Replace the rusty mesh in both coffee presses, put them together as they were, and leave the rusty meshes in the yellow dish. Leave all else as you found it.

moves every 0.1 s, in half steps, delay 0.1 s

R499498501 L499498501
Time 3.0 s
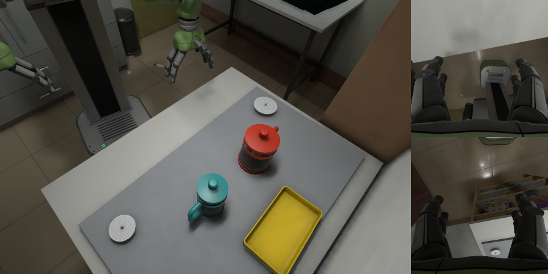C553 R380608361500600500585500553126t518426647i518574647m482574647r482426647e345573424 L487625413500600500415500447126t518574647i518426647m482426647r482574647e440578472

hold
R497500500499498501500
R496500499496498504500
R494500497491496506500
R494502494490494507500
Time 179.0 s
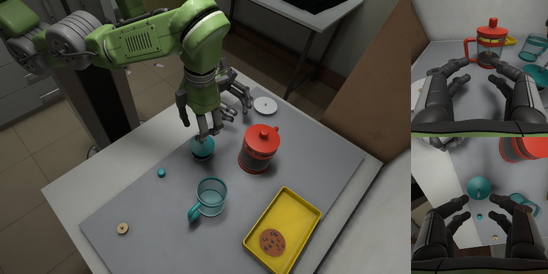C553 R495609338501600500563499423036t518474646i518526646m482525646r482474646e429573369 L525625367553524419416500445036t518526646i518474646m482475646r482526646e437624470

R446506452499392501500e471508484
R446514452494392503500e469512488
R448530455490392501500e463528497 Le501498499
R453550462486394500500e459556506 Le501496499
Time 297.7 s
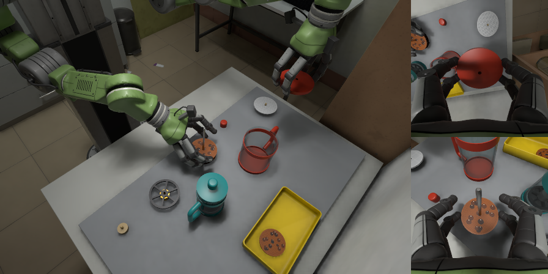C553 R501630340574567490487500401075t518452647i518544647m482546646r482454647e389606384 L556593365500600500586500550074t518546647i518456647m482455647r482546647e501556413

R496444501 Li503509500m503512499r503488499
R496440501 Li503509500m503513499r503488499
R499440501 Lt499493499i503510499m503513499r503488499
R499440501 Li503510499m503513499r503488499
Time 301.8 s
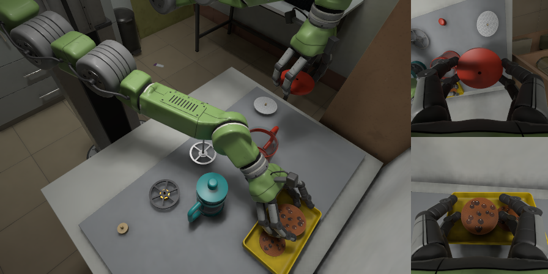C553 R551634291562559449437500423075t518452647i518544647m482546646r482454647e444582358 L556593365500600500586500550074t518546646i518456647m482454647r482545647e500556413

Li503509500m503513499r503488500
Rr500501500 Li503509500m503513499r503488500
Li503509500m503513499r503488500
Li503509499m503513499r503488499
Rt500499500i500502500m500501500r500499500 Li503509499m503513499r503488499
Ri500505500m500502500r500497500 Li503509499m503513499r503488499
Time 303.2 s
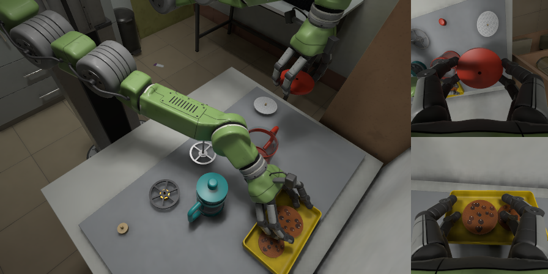C553 R551634291562559448437499423081t518451647i518548647m482549647r482453647e444583358 L556593365500600500586500550074t518546646i518456647m482454647r482545647e501556413

R496500504r500495499 Li503509500m503513499r503488500
Li503509499m503513499r503488499
R496492504t500498500i500503500m500504500r500492499 Li503509499m503513499r503488499
R496476504 Li503509499m503513499r503488499
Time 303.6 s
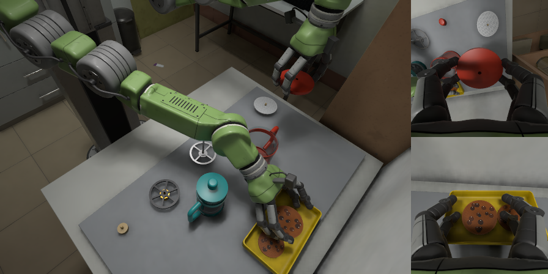C553 R551634291562559448436499423081t518451647i518548647m482549646r482452646e444583358 L556593365500600500586500550074t518546647i518456647m482454647r482546647e501556413

R494454503t500498500i500502500r500494500 Li503509500m503513499r503488499
R489436505497500497500m500499500r500500501 Li503509500m503513499r503488499
R481428512496502496500r500503501 Li503509500m503513499r503488499
R473428521496504493500r500504501e474524519 Li503510500m503513500r503488500
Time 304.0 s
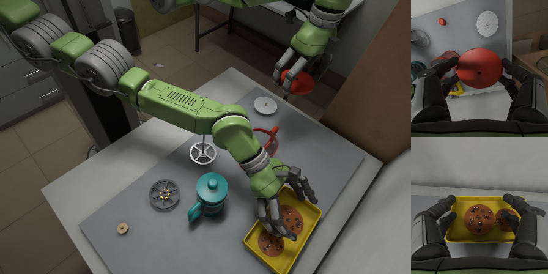C553 R550624292563558447436500423085t518449647i518551647m482552646r482445646e440583360 L556593365500600500586500550074t518546647i518456647m482454647r482545647e501556413

R464422526493504490500r500503500 Li503510499m503513499r503488499
R457418533489504488500 Li503509499m503513499r503488499
R450420540488502487500 Li503509499m503513499r503488499
R443434547489498486500 Li503509500m503513499r503488500
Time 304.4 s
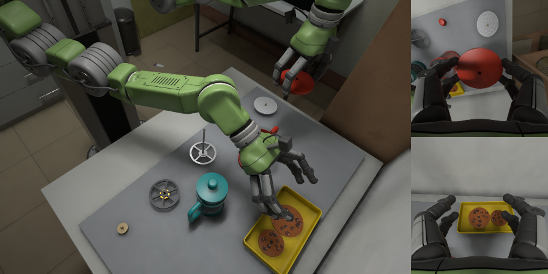C553 R543607299565549443434500425086t518449647i518551647m482551646r482449647e430591368 L556593365500600500586500550074t518546646i518456647m482454647r482545647e501556413

R433456554488492484500 Li503509500m503513499r503488500
R425482561489484486500 Li503509500m503513499r503488500
R418500568489478486500 Li503509500m503513499r503488499
R414506569489474486500 Li503509500m503513499r503488499
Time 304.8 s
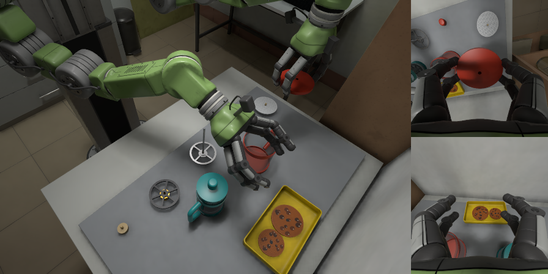C553 R528599312575537445441500419086t518449647i518551647m482551646r482449647e411604376 L556593365500600500586500550074t518546647i518456647m482454647r482546647e501556413

R421510574490474484500 Li503509499m503513499r503488499
R435510577493476487500 Li503510499m503513499r503488499
R459510584494478491500 Li503510499m503513499r503488499
R486510592497480494500 Li503509500m502513499r503488499
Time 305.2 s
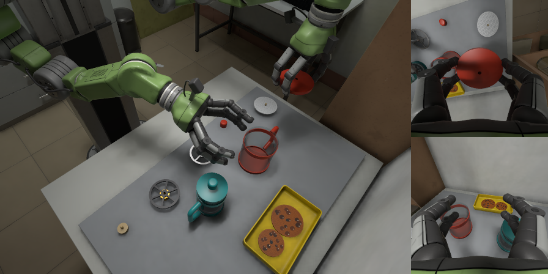C553 R514600326586527457455500411086t518449647i518551647m482551646r482449647e395612383 L556593365500600500586500550074t518546647i518456647m482454647r482545647e501556413

R504512599500480497500 Li503509500m502513499r502488499
R514514606500482500500 Li502509500m502513499r502488500
R521516608500482500500 Li503509499m502513499r502488499
R529516602501484501500 Li503509499m502513499r502488499
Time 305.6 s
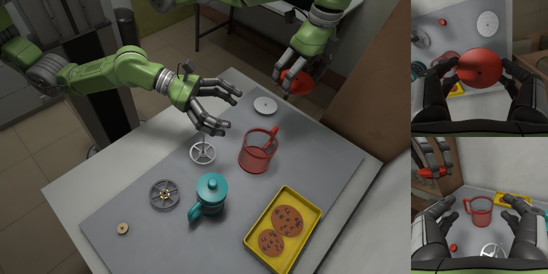C553 R515603351592524470470500405086t518449647i518551647m482551646r482449647e387615389 L556593365500600500586500550074t518546647i518456647m482454647r482545647e501556413

R542522593501488504500 Li502509499m502513499r502488499
R558528580503492509500 Li502509500m502513499r502488500
R572534569503496511500 Li502509500m502513499r502488500
R579534562503498511500 Li502509500m502513499r502488500
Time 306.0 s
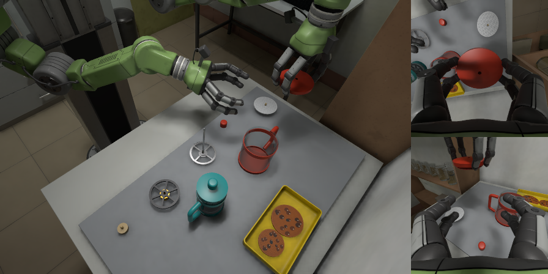C553 R526609370593529478477500403086t518449647i518551647m482551646r482449647e396614391 L556593365500600500586500550074t518546647i518456647m482454647r482546647e501556413

R578536558504498513500 Li502509499m502513499r502488499
R575536555504498516500 Li502509499m502513499r502488499
R568542545505500523500 Li502509499m502513499r502488499
R557552531508500537500 Li502509500m502513499r502488499
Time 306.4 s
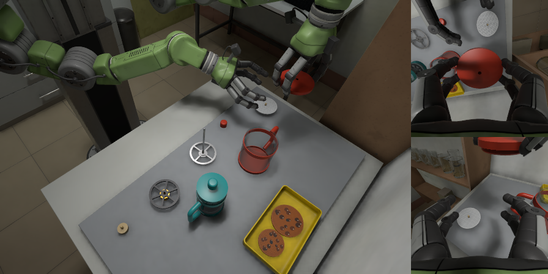C553 R544618383589540479477500403086t518449647i518551647m482551646r482449647e414608394 L556593365500600500586500550074t518546647i518456647m482454647r482545647e501556413

R541552516511500543500 Li502509500m502513499r502488499
R523542503511500540500 Li502509500m502513499r502488499
R509526497507498527500 Li502510499m502513499r502488499
R500508497504498513500 Li502509499m502513499r502488499
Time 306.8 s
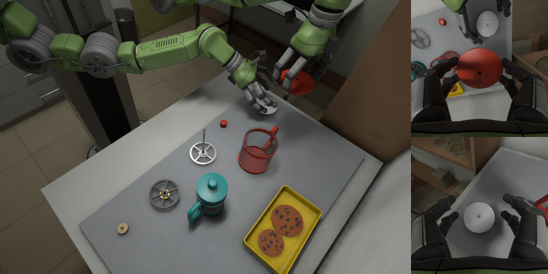C553 R552628386576562482477500403086t518449647i518551647m482551646r482449647e427599395 L556593365500600500586500550074t518546646i518456647m482454647r482545647e501556413

Li502509499m502513499r502488499
R494496500500500500500 Li502509500m502513499r502488499
Li502509500m502513499r502488499
Li502509500m502513499r502488500
